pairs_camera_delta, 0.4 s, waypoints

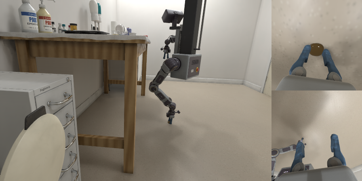R 360 -389 1941, -3 96 28, 65 -19 74, 72. L 347 312 1652, -4 90 43, 7 44 -90, 32. Base. Camera 765, 3 -96 -28

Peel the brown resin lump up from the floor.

R: position x=+0 y=+0 z=-1 | L: position x=+1 y=+1 z=-10 rotation rx=+16.8 ry=+0.1 rz=+1.4 grip=-10 | base forward=+0 left=+0 turn_left=+0.0
